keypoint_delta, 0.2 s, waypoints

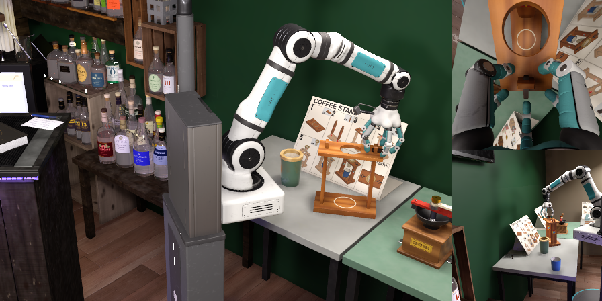R 528 860 1820, -10 99 2, 91 8 41, 74, tips 0 -45 147, 43 -14 147, 26 36 147, -27 37 146, -43 -14 147. Base. Camera 1110, 0 43 90, 100 -1 0

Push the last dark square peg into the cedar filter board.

R509492497496500499504500502t500499499i500500500m501500499r500500500l500500500 B500500500
